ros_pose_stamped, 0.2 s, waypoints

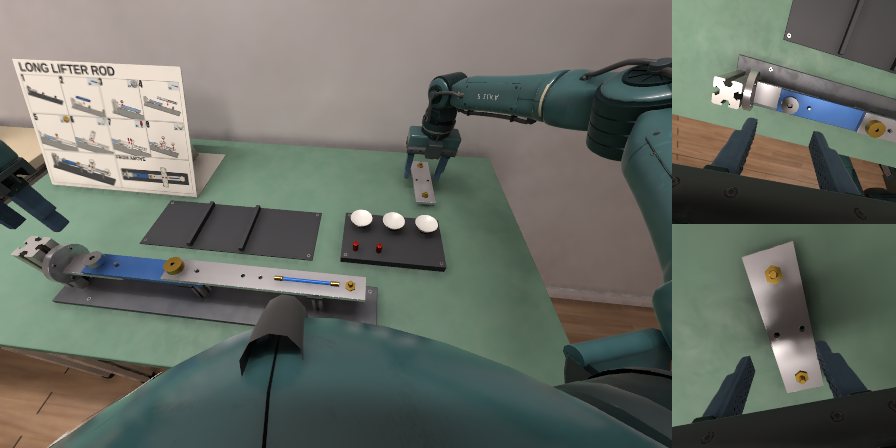R 594 -327 49, -1 0 -100, -31 -95 0, 66. L 416 368 206, 0 0 -100, -24 -97 0, 57. Base. Head -10 50. Camera 105 -13 485, 63 -11 -77, -17 -98 0
right_pose: {position: {x: 0.5938, y: -0.3265, z: 0.0490}, orientation: {x: -0.988, y: 0.156, z: 0.005, w: 0.001}}
right_gripper: {position: 0.0661}
left_pose: {position: {x: 0.4162, y: 0.3678, z: 0.2064}, orientation: {x: -0.992, y: 0.123, z: -0.002, w: 0.002}}
left_gripper: {position: 0.0568}
base: {forward: 0.0000, left: 0.0000, turn_left: 0.000}
head: {pan: -0.173, tilt: 0.873}

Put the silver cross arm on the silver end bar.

right_pose: {position: {x: 0.6044, y: -0.3389, z: 0.0416}, orientation: {x: -0.990, y: 0.142, z: 0.004, w: 0.001}}
left_pose: {position: {x: 0.4162, y: 0.3681, z: 0.2065}, orientation: {x: -0.992, y: 0.123, z: -0.002, w: 0.001}}
base: {forward: -0.0001, left: 0.0000, turn_left: 0.000}
